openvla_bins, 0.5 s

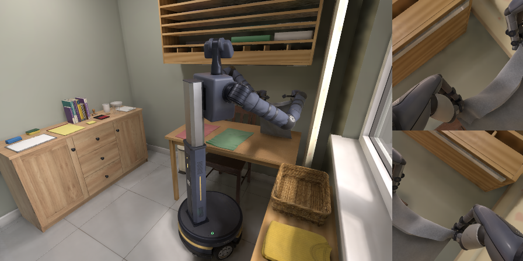R 753 -238 1549, 21 43 88, 19 -90 40, 0, tips 14 41 123, 21 53 126, 5 47 124, -13 47 121, -27 49 109. L 575 -256 1657, 45 47 76, -45 85 -26, 0, tips 14 -37 123, 20 -44 123, 2 -49 126, -12 -47 121, -27 -49 109. Base. Camera 788, -3 -92 -39

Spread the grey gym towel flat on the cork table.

106 181 107 99 125 136 0 128 128 128 128 128 128 128 128 128 128 128 128 128 128 128 107 178 106 104 121 146 0 128 128 128 128 128 128 128 128 128 128 128 128 128 128 128 128 128 128
